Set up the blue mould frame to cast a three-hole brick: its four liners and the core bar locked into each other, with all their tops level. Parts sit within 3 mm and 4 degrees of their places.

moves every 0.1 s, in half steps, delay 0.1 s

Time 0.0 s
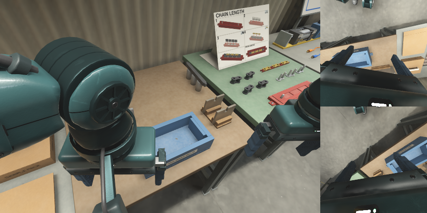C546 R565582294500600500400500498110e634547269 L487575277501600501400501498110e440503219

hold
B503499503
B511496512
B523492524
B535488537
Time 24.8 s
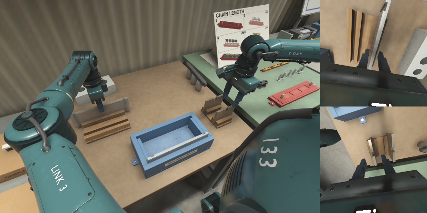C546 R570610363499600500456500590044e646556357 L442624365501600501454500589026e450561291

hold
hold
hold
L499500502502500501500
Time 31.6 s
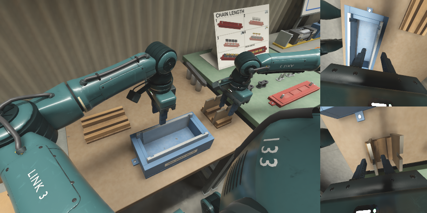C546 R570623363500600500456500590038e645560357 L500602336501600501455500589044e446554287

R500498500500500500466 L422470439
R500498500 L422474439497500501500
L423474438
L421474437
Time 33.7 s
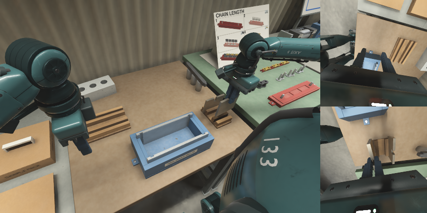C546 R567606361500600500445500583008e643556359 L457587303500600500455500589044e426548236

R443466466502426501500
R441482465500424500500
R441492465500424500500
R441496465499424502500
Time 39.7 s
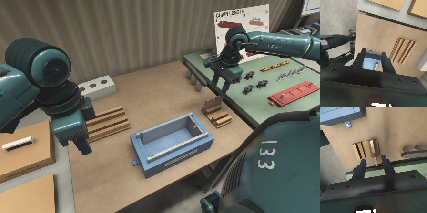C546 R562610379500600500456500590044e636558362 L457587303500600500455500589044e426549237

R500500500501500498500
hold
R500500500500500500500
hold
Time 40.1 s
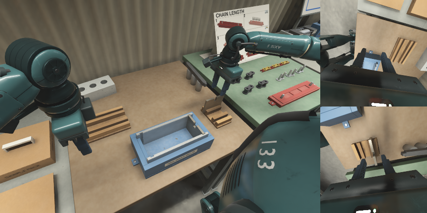C546 R562610379500600500456500590044e636558362 L457587303500600500455500589044e426549237

hold
hold
R498518499e500498500 Le498494499
R500536500
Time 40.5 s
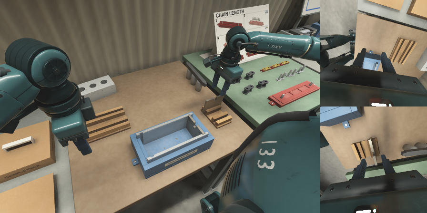C546 R563610379500600500456500590044e636558362 L457587303500600500455500589044e426549237

R501548498
R501550498500500500480
R500542500
R500534500
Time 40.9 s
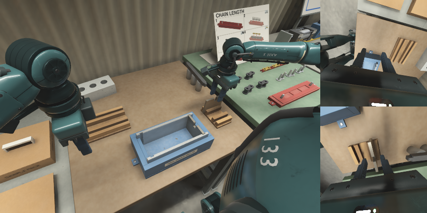C546 R563620379500600500456500590033e636560362 L457587303500600500455500589044e426548236

R500520500
hold
hold
R500498500500500500476
hold
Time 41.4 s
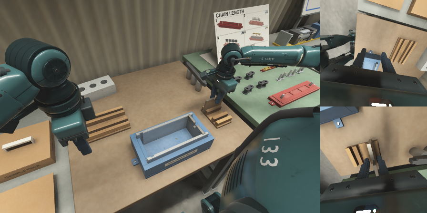C546 R563623379500600500456500590024e636562362 L457587303500600500455500589044e426548236

hold
hold
R500500500
hold
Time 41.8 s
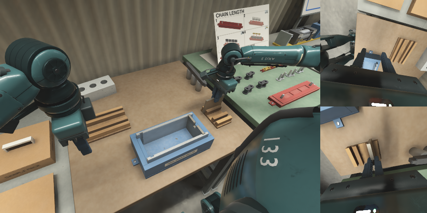C546 R563623379500600500456500590008e636562362 L457587303500600500455500589044e426548236

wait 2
R500480500
R500456500
R496424498
R492404494500504500500
R477402483500514500500
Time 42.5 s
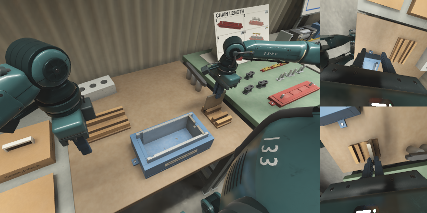C546 R562615379500600500456500590008e636559362 L457587303500600500455500589044e426548236

R459412469500524500500
R438438451500538500500e446476522
R424462440502548501500e430482524
R416482433502552501500e418492523
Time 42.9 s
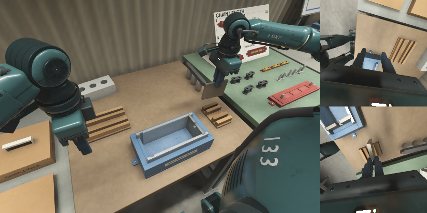C546 R554597372500600500473500596008e629553366 L457587303500600500455500589044e426548236

R411492428500554500500e408492521
R411498428500556500500
R412496431500556500500
R413496429500554500500
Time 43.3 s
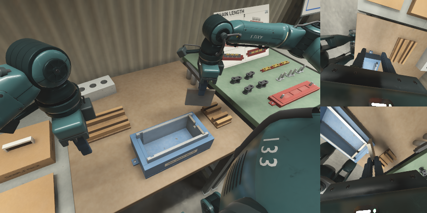C546 R536596357500600500512499599008e609552370 L457587303500600500455500589044e426549236

R413498429499554502500
R413498429501556503500
R413496429502556501500
R413496429500556500500
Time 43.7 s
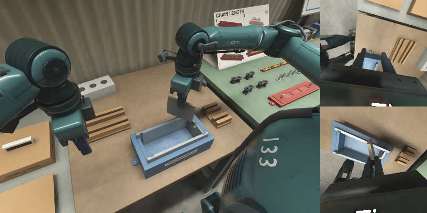C546 R518596342500600500551500586008e588551368 L457587303500600500455500589044e426549236

R412498431499554502500
R418500433499552502500
R428500440500546500500
R447506457502534501500
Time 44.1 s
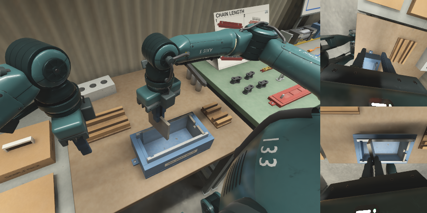C546 R499596327500600500580500560008e566550361 L457587303500600500455500589044e426549236

R467510475502522501500
R487510490
R496506498
hold
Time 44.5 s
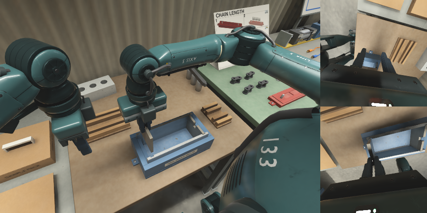C546 R491598320500600501590499544008e557550355 L457587303500600500455500589044e426549236

hold
hold
R500498500500502500500
hold
hold
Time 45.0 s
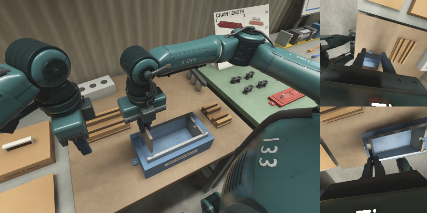C546 R491598321500600501590500544008e558550355 L457587303500600500455500589044e426549236

hold
R502498496
R502500495
R502508495
R501516498
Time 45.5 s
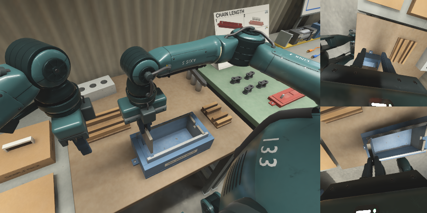C546 R491599320500600501590500544008e557550355 L457587303500600500455500589044e426549236

R500518500
R499516502499500502500
R500512500
R500510500
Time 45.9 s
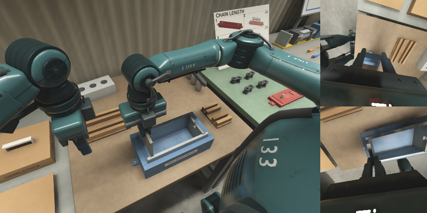C546 R491603320500600501590500544008e558553355 L457587303500600500455500589044e426549236

R501506498
hold
hold
hold
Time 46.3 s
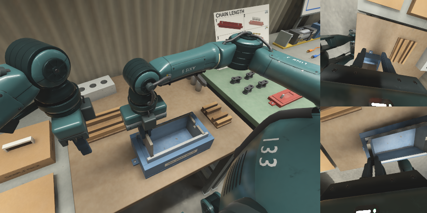C546 R491605320500600501590500544008e558554355 L457587303500600500455500589044e426549236

R500512500
R500530500
R500548500
R498554499
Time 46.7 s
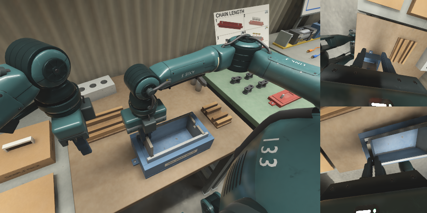C546 R491609320499600501590500544008e558555355 L457587303500600500455500589044e426549236

R498554499
R500548500
R500534500
R501522498
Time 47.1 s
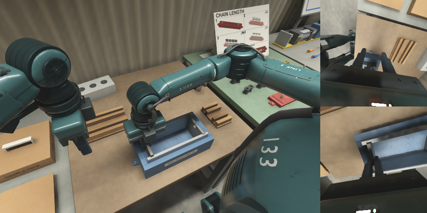C546 R491621320499600500590500544008e558561355 L457587303500600500455500589044e426549236

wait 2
R500502500
hold
R500504500500500500518
hold
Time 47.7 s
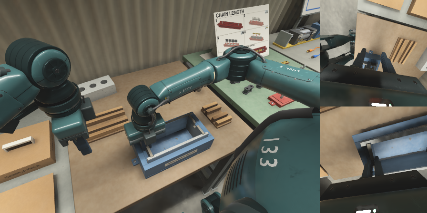C546 R491623320499600500590500544008e558563355 L457587303500600500455500589044e426549236

hold
R500500500
hold
hold
R500480500500500500518
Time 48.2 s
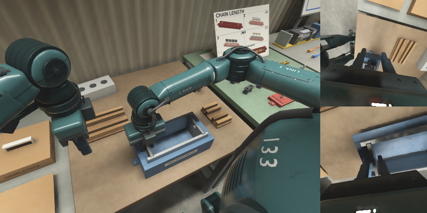C546 R491623320499600500590500544026e558563354 L457587303500600500455500589044e426549236

R501456503
R505430513
R516420529
R531434555498502499500
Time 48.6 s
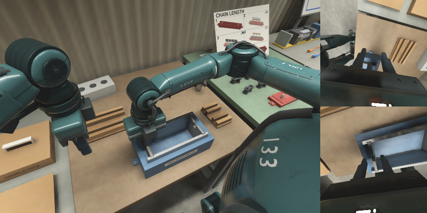C546 R492615321499600501590500544043e559559356 L457587303500600500455500589044e426549236

R543460580498502499510
R550484594500502500500
R551498597500502500500
R551504597501504498500
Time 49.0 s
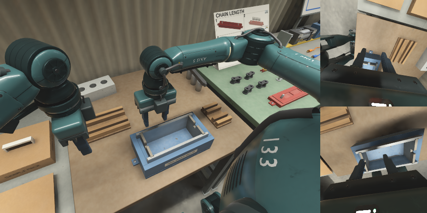C546 R500605336499600500590501543054e571554363 L457587303500600500455500589044e426549236

R551504597
R552504599500502500500
R552504599500502500500
R553504598500504500500
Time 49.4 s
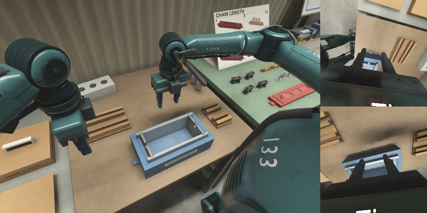C546 R511606357500600500591500541054e586554368 L457587303500600500455500589044e426549236

R551504597
R551502597
R551502597501502498500
R551504597501504498500
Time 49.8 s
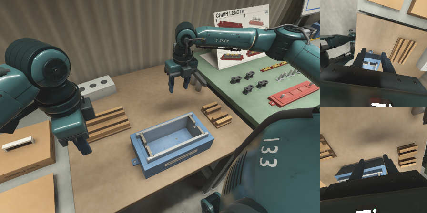C546 R522606378499600500592501539054e597554370 L457587303500600500455500589044e426549236

R553504598
R553504598502504501500
R553502598
R551502597
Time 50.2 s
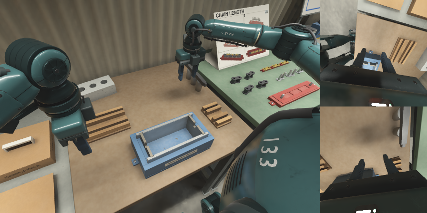C546 R533607400500600500593500537054e602554370 L457587303500600500455500589044e426549236

R551502597500502500500
R549502592
R544502583503502499500
R532502562503502499500
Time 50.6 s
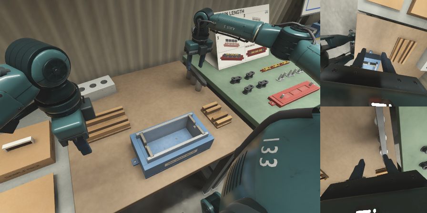C546 R544608420500600499593501536054e600554370 L457587303500600500455500589044e426549236

R519502541
R508500521
hold
hold
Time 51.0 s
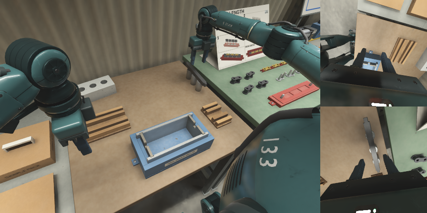C546 R549608430500600499594500535054e594554369 L457587303500600500455500589044e426549236

hold
hold
R497516501
R497532501500502500500
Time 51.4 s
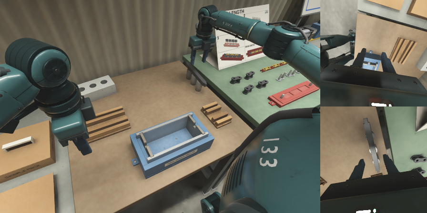C546 R549608430500600500594500535054e594553369 L457587303500600500455500589044e426549236

R498548499
R500554500
R500554500
R498546499502500501482
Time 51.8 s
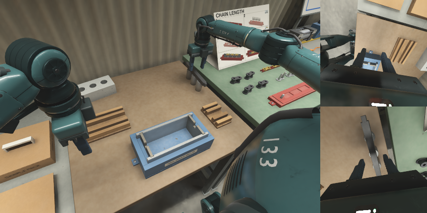C546 R549618430500600500594500534054e592558369 L457587303500600500455500589044e426549236

R498536499
R502528501
R500516500
R500506500
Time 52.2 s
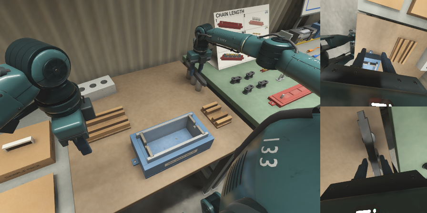C546 R549626430500600500594500534036e591562368 L457587303500600500455500589044e426549236

hold
R500500500500500500464
R500500500
hold
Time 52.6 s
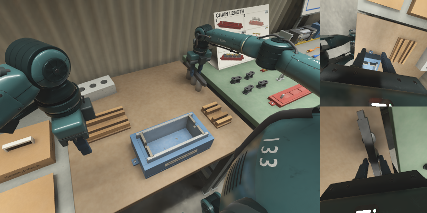C546 R549626430500600501594500534027e591562368 L457587303500600500455500589044e426549236

hold
hold
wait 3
R498480499
R498458499
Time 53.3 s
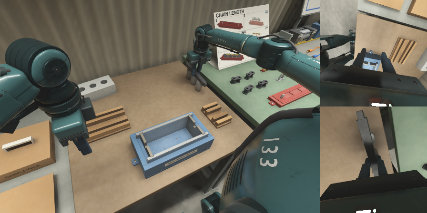C546 R549626430500600501594500534020e591562368 L457587303500600500455500589044e426549236

R496422498500500500500
R494392493502496501500
R487378475501488503500
R484390456501480503500
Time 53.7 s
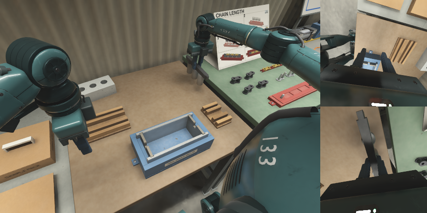C546 R548612429500600500593500536020e594557369 L457587303500600500455500589044e426549236

R474416434500468500500
R470442415500458500500
R462464403499454502500
R462476398499452502500
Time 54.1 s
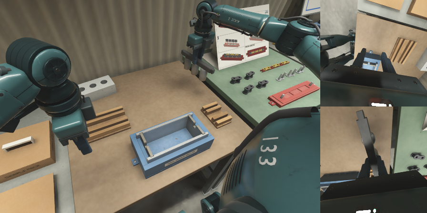C546 R543599414500600501581500559020e603550370 L457587303500600500455500589044e426549236

R461484395499450502500
R463486396500450500500
R461486395500450500500e496496500
R461486395499450502500e491496500
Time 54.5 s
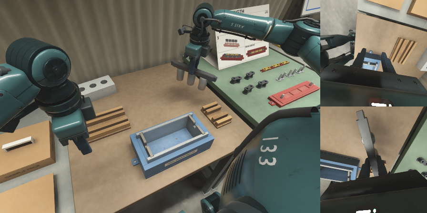C546 R536598392500600501555499584020e607551370 L457587303500600500455500589044e426549236

R461488395499450502500e482496501
R461488395500450500500e471496501
R461488395500452500500e465494500
R460486397499452502500e459498499
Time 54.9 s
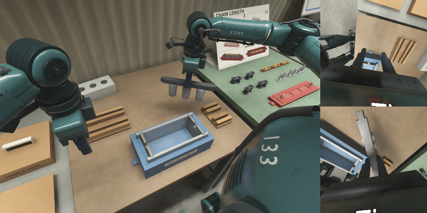C546 R528598370500600501521499598020e604550370 L457587303500600500455500589044e426548236

R462488398499450502500e455496498
R463488396500450500500e443492495
R464492399500452500500e441498494
R466496404500454500500e443498490
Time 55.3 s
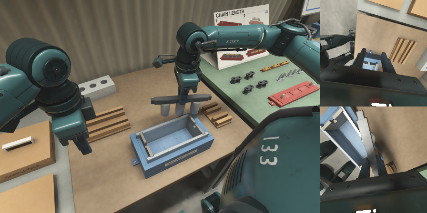C546 R520598349500600500484499599020e594550369 L457587303500600500455500589044e426548236

R471510417500460500500e445504491
R477522433500470500500e455512489
R485526459499482502500e475514493
R495524481499492502500e489516495
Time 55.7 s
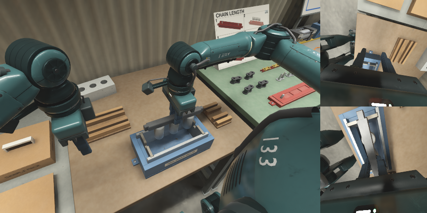C546 R514603332499600500458499591020e582552367 L456587303500600500455500589044e426548236

R500512496500498500500e498508499
R501500498e496502498
R500494500e500500500
Re498494499
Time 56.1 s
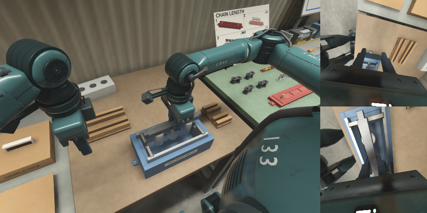C546 R514607331499600500456500590020e581556366 L456587303500600500455500589044e426548236

hold
hold
hold
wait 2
R501488498
